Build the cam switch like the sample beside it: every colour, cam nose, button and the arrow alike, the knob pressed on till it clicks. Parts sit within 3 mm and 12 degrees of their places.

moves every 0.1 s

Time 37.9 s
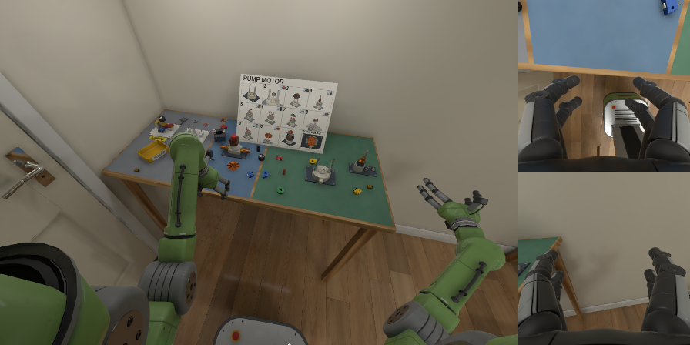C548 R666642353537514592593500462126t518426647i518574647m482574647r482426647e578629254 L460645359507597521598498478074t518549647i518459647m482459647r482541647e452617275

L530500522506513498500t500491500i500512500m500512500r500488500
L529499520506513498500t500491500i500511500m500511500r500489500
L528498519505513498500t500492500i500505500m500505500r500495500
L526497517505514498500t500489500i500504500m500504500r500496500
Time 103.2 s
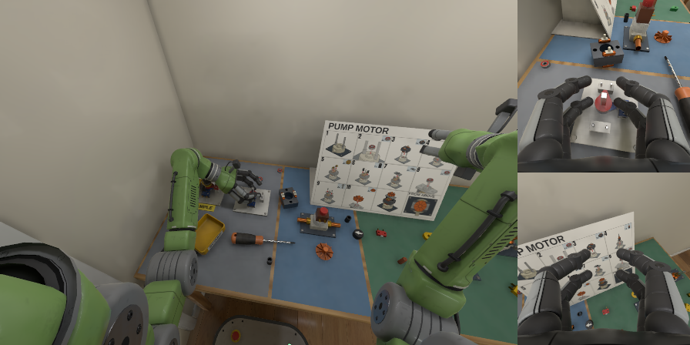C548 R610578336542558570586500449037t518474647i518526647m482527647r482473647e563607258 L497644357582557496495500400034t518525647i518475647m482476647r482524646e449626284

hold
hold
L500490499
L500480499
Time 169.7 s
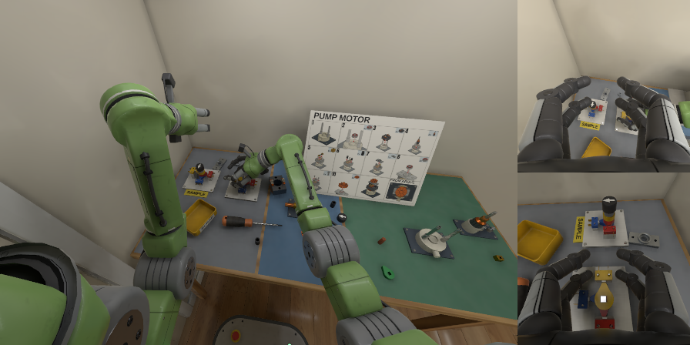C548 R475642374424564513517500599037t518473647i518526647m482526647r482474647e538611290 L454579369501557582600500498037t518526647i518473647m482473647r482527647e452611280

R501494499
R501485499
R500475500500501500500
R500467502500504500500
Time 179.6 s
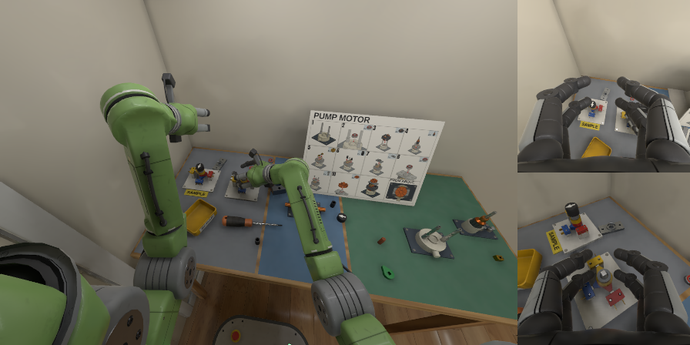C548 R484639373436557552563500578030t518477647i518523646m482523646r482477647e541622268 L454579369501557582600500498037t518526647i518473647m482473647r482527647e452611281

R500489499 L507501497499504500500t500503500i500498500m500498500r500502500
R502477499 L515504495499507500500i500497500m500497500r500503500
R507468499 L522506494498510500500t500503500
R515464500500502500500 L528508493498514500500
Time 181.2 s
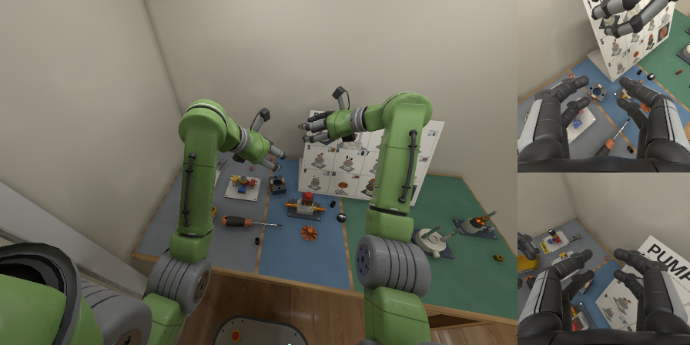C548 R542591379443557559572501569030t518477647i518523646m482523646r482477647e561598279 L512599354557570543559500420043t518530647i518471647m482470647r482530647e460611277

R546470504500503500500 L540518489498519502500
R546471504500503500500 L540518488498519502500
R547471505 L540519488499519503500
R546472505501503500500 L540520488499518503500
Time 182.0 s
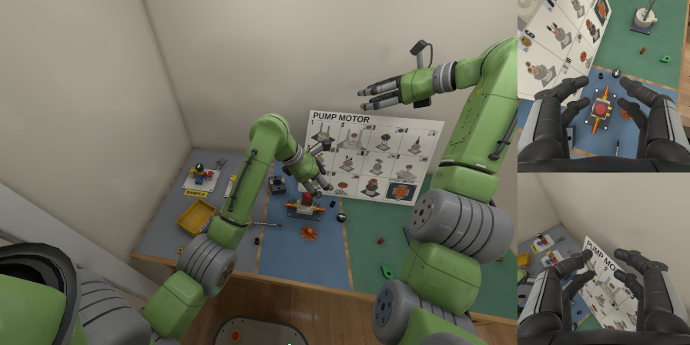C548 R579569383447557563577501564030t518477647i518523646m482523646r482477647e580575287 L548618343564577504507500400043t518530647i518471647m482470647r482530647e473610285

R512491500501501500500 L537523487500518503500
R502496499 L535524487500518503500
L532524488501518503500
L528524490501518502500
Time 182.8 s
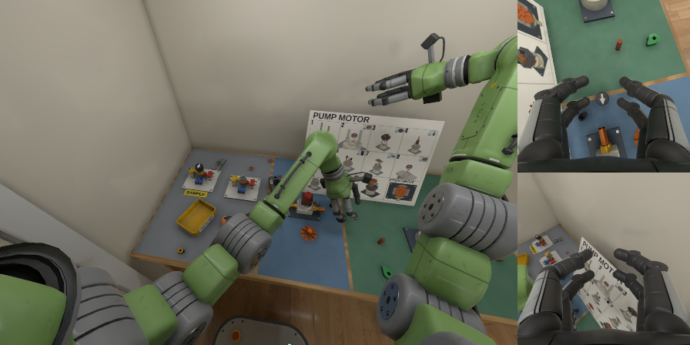C548 R583567383448557564577500563030t518477647i518523646m482523646r482477647e581573288 L573639333550583474455500411043t518530647i518471647m482470647r482530647e491606294

L502510498501508501500
L500506499501505500500
L499503499501503500500
hold
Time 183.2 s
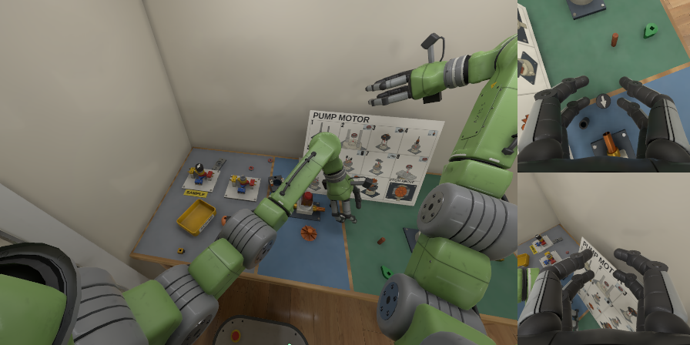C548 R583566383448557564577500563030t518477647i518523646m482523646r482477647e581573288 L574642333546584471447500416043t518530647i518471647m482470647r482530647e493605295

hold
hold
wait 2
R497499499 L498499499
L497499499
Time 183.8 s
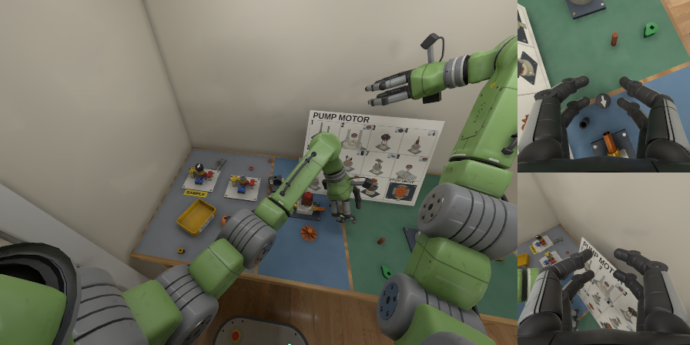C548 R582566383448557564577500563030t518477647i518523646m482523646r482477647e581573288 L573642333546584471446500416043t518530647i518471647m482470647r482530647e493605295

hold
R498499499
hold
hold
L499505499
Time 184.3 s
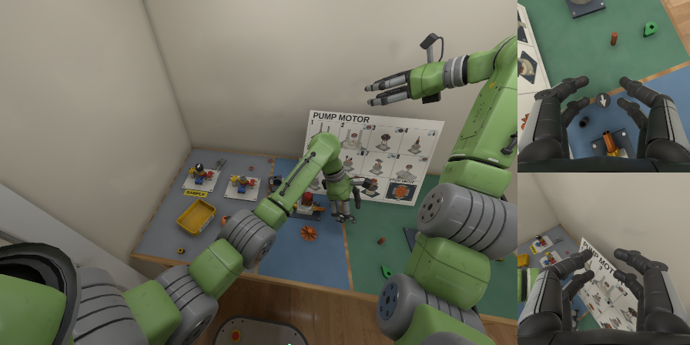C548 R582567383448557564577500563030t518477647i518523646m482523646r482477647e581573288 L573642333546584471447500416043t518530647i518471647m482470647r482530647e493605295

L500511499
L500515499500501500500
L500515500
L499512500
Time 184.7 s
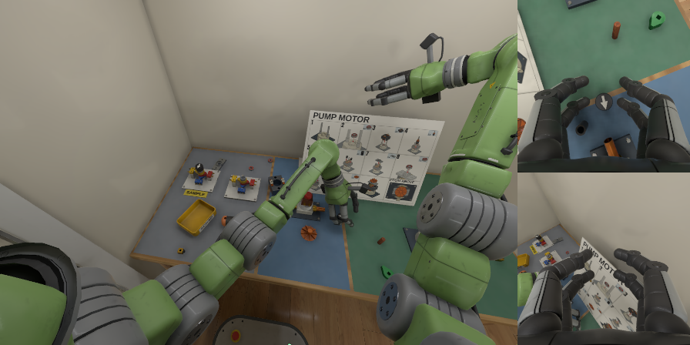C548 R582567383448557564577500563030t518477647i518523646m482523646r482477647e581573288 L574649333546584470446500416043t518530647i518471647m482470647r482530647e493607295

L499507499500500500500
L499504498
hold
hold
Lt500497500i500503500m500503500r500498500
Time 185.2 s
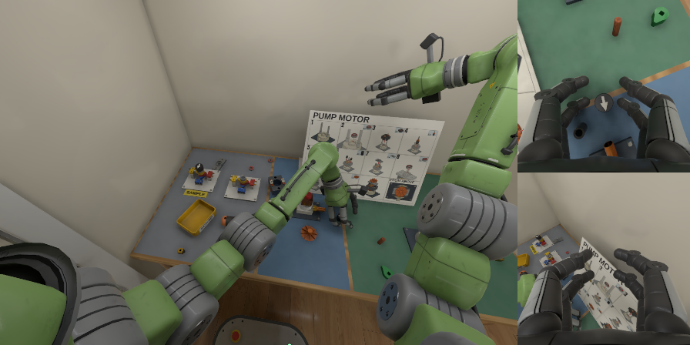C548 R582566383448557564577500563030t518477647i518523646m482523646r482477647e581573288 L574651333546584470446500416043t518530647i518471647m482470647r482530647e493608295

Lt500492500i500508500m500508500r500492500
Lt500494500i500505500m500505500r500495500
Lt500495499i500507499m500507499r500493499
Lt500498500i500502500m500502500r500499500
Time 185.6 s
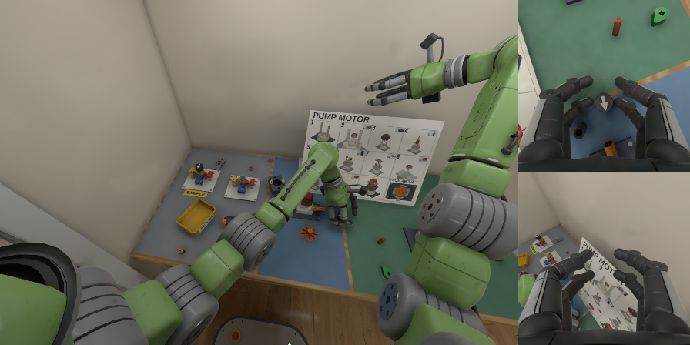C548 R582566383448557564577500563030t518477647i518523646m482523646r482477647e581573288 L574651333546584470446500416029t518522646i518478646m482477646r482523646e493608295

Lt500495500i500505500m500505500r500495500
Lm500504500
Lt500499500i500501500m500501500r500498500
Lt500498499i500504498m500505498r500495498
Lt500495498i500509497m500510497r500490497
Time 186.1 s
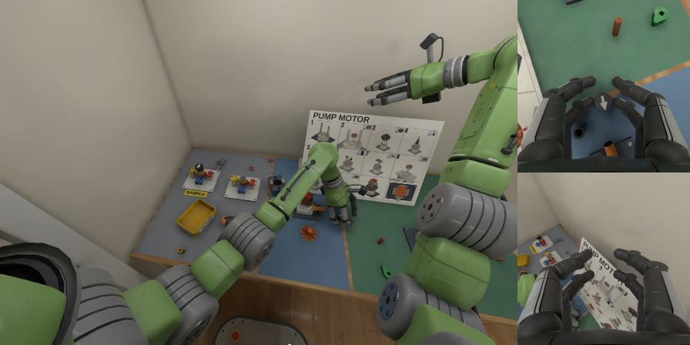C548 R582566383448557564577500563030t518477647i518523646m482523646r482477647e581573288 L574650333546584470446500416021t518519646i518481646m482479647r482521647e493608295

Lt500492497i500512496m500514495r500487495
Lt500494498i500509497
Lt500497499
Lt500506503i500491504m500503501r500497501
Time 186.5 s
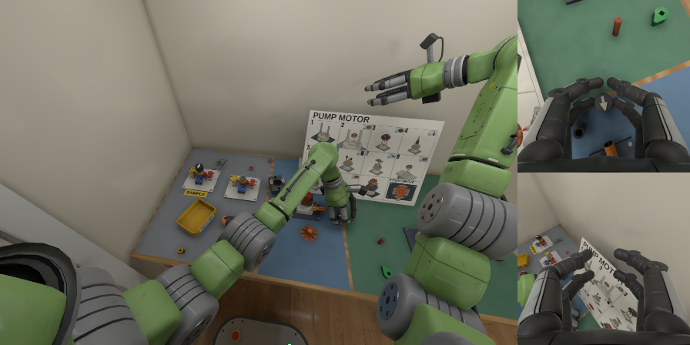C548 R582566383448557564577500563030t518477647i518523646m482523646r482477647e581573288 L574651333546584470446500416003t518511644i518492642m482480646r482520646e493608295

Li500490504
Lm500504500
Lm500505499r500495499
L498497499r500494499
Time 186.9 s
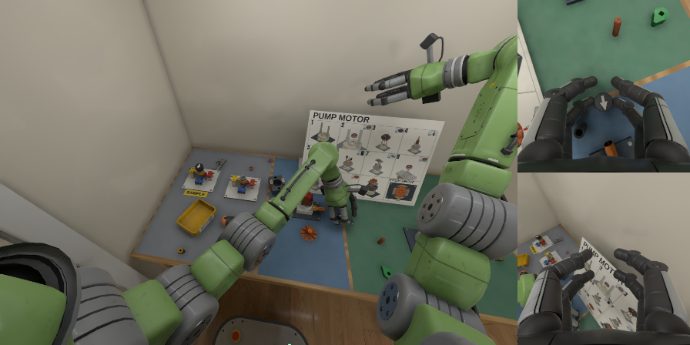C548 R582566383448557564577500563030t518477647i518523646m482523646r482477647e581573288 L574650333546584470446500416019t518518647i518483646m482479648r482521648e493608295

L498492499m500506499
L499486499m500507498r500493498
L499481499r500493498
L499482499m500508497r500492498
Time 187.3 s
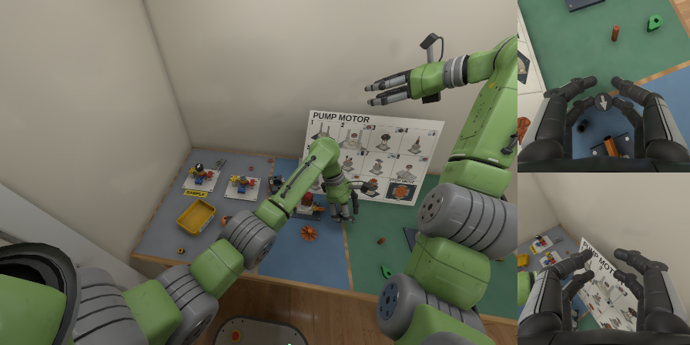C548 R582566383448557564577500563030t518477647i518523646m482523646r482477647e581573288 L574645333546584470446500416019t518518647i518482646m482479648r482521648e493606295

L499490499r500492497
Lm500508497r500491497
Lm500509497
Lr500491497
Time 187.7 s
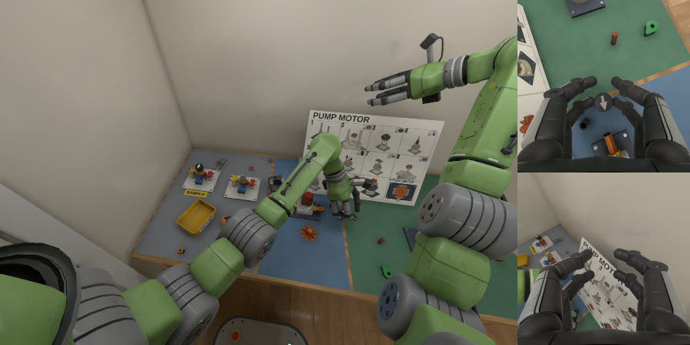C548 R582567383448557564577500563030t518477647i518523646m482523646r482477647e581573288 L574643333546584470446500416019t518518647i518482646m482479647r482520647e493604296

L498498500500499500500m500510497r500490497
L498493500500496500500
L496487503500492500500m500511496r500489496
L493481507500488500500
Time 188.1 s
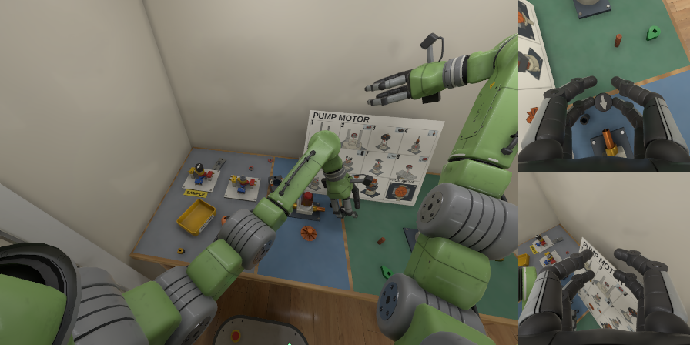C548 R582566383448557564577500563030t518477647i518523646m482523646r482477647e581573288 L573639334548584474453500412019t518518647i518482646m482479647r482520647e492604295

L488477514500485500500m500512496
L482473522500483500500r500488496
L476472527500482500500m500513496
L473475528501482500500
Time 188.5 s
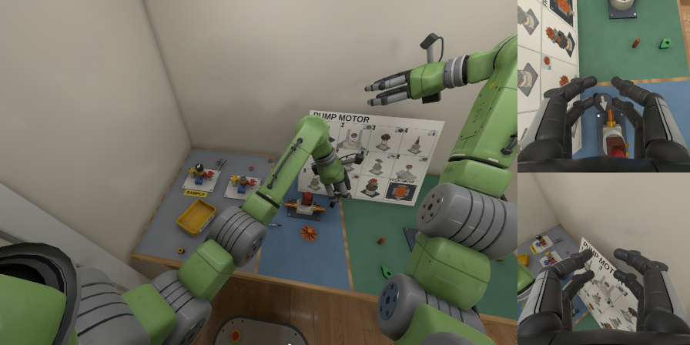C548 R582567383448557564577500563030t518477647i518523646m482523646r482477647e581573288 L565628345553584488478500403019t518518647i518482646m482479647r482520647e487602295

L470480527500481500500r500487496
L468483525500481500500m500514495e486501502
L466487522500481500500m500515495e485503500
L465491520500482500500r500486495e485504497
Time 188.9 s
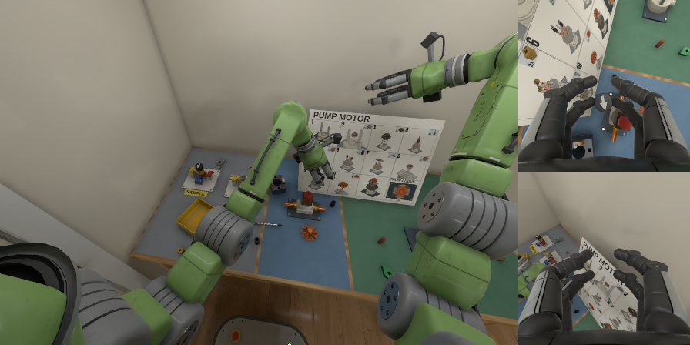C548 R582566383448557564577500563030t518477647i518523646m482523646r482477647e581573288 L551621357555584503506500400019t518518647i518482646m482480647r482520647e481601296

L464494518501482500500m500515495e484505495
L462497515500481500500m500516495r500485495e484508493
L461499513500481501500
L459502511500481501500
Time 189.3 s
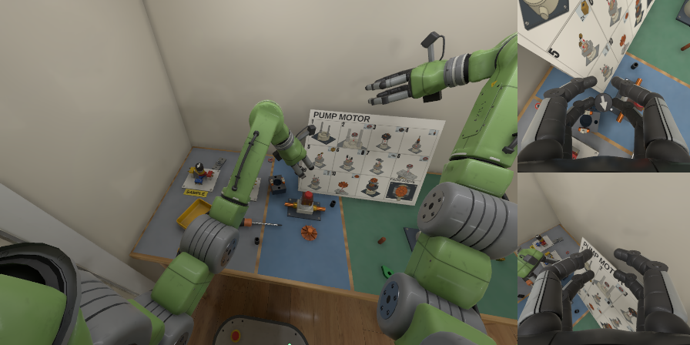C548 R582566383448557564577500563030t518477647i518523646m482523646r482477647e581572288 L535620364551584518534500406019t518518647i518482646m482480647r482520647e473604293

L457503510500482500500m500517494r500484494
L456504508500482500500
L454505507500481501500
L453506507500481501500m500518494r500483494
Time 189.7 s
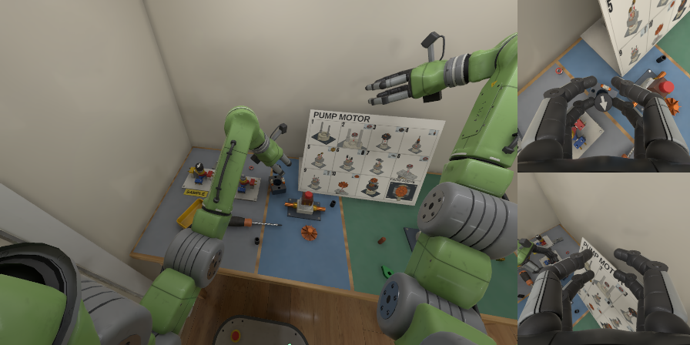C548 R582566383448557564577500563030t518477647i518523646m482523646r482477647e582572288 L516622369544584532559500419019t518518647i518482646m482480647r482520647e466608287

L452506507500481500500
L453507506500481500500m500519493
L456508505500482501500r500482494
L461509505500482501500
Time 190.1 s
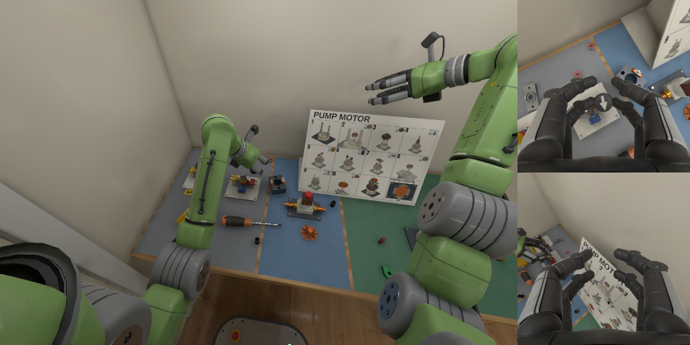C548 R582566383448557564577500563030t518477647i518523646m482523646r482477647e582572288 L496626373533584543579500439019t518518647i518482646m482480647r482520647e459612281

L468509504500483501500m500520493
L479509503500486501500r500481493
L488509501500489500500
L494508500500492500500m500520492r500480493
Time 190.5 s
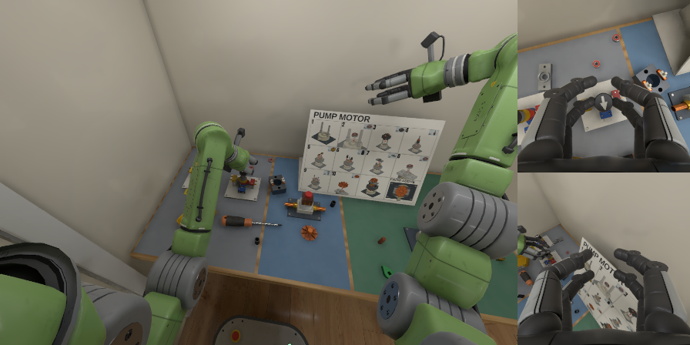C548 R582566383448557564577500563030t518477647i518523646m482523646r482477647e582572288 L487630374524584548590499456019t518518647i518482646m482480647r482520647e457614278

L498505499501495500500m500521492
hold
L499500499500499501500r500479492
hold
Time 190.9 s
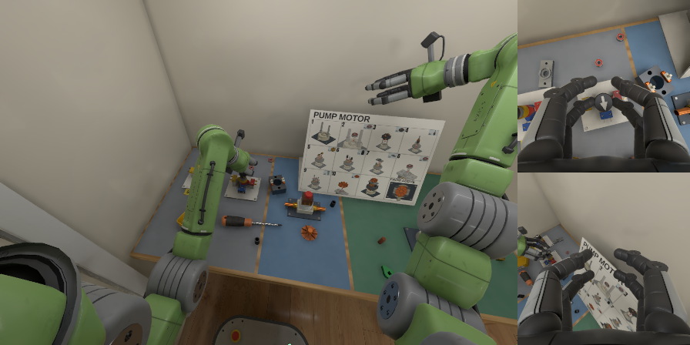C548 R582566383448557564577500563030t518477647i518523646m482523646r482477647e582572288 L487631375522584550591501459019t518518647i518482646m482480647r482520647e458615277

Lm500522492
Lr500478492
L499500499m500522491
L499502499500499499500
L498504500m500523491r500477491
L498505500
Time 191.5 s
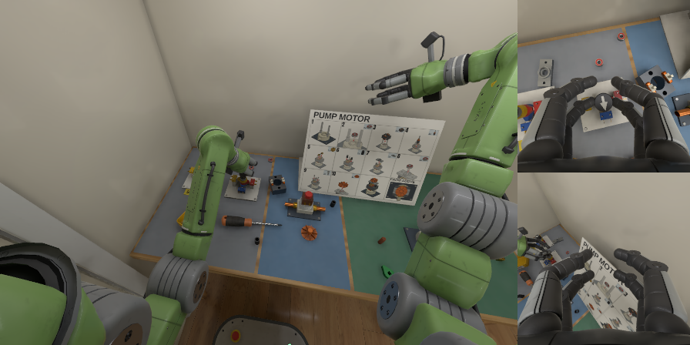C548 R582566383448557564577500563030t518477647i518523646m482523646r482477647e582572288 L487632375522584550592500460019t518518647i518482646m482480647r482520647e457616277

L499505499
L499504499r500476491
L499503499m500524490
Lr500476490
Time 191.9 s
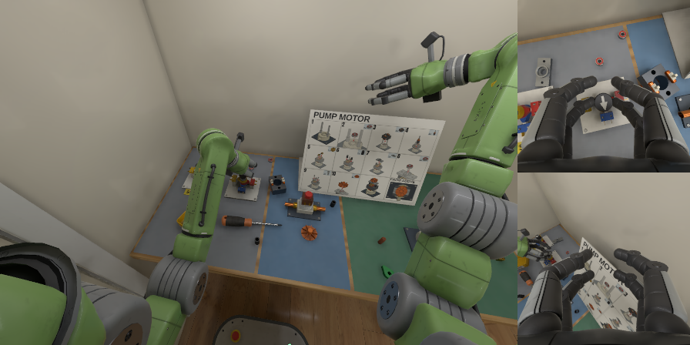C548 R582566383448557564577500563030t518477647i518523646m482523646r482477647e582572288 L487634375522584550592500460019t518518647i518482646m482480647r482520647e457616276

Lr500475490
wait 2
L499500499m500525489
L499502499r500474489
L499503499
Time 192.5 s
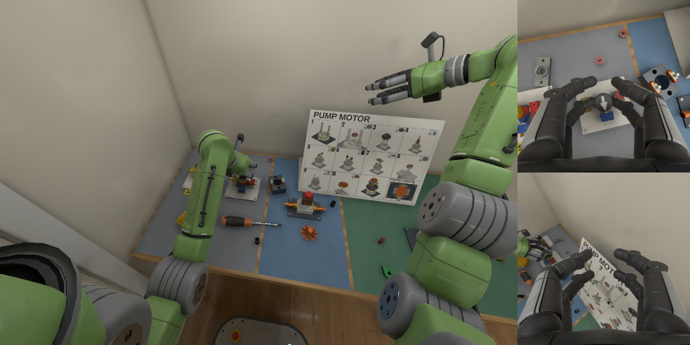C548 R582566383448557564577500563030t518477647i518523646m482523646r482477647e582572288 L487635375522584550592500460019t518518647i518482646m482480647r482520647e457617276

L499502499t500503500i500497501m500523490r500476490
Lt500508500i500491500m500517491r500482491
Lt500508500m500515491r500484491e501506506
Lm500514492r500485492e502506506
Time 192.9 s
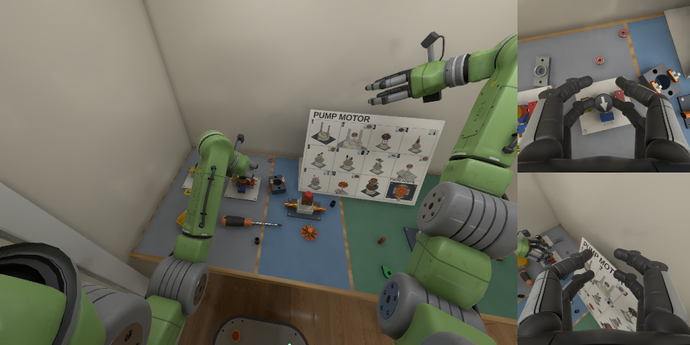C548 R582566383448557564577500563030t518477647i518523646m482523646r482477647e582572288 L487635375522584550592500460034t518525647i518475647m482480645r482520645e457618276

Lm500513493r500486493
Lm500512495r500487494
L499499498m500511496r500488495
Lm500510497r500489496
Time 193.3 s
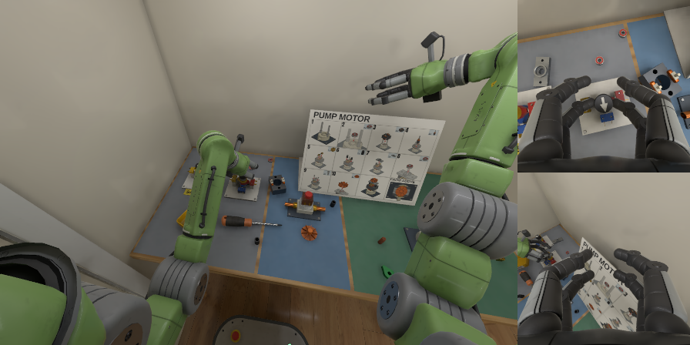C548 R582566383448557564577500563030t518477647i518523646m482523646r482477647e582572288 L487635375522584550592500460037t518526647i518474646m482480644r482520644e457618276

Lm500508498r500490497
Lm500507498r500491497
Lm500506498r500492498
Lm500506499r500493499
